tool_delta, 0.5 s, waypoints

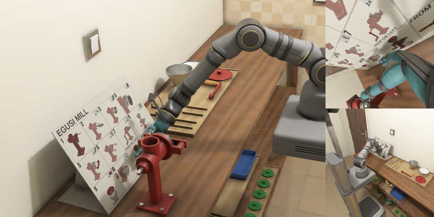R -125 785 1218, -41 -1 -91, -38 91 17, 81, tips 16 -11 103, 18 83 105, 3 84 105. Base. Camera 909, -4 47 88, 100 8 0

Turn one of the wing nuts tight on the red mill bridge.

R475476500500500500492t496509502i500500500m500500500 B500500500
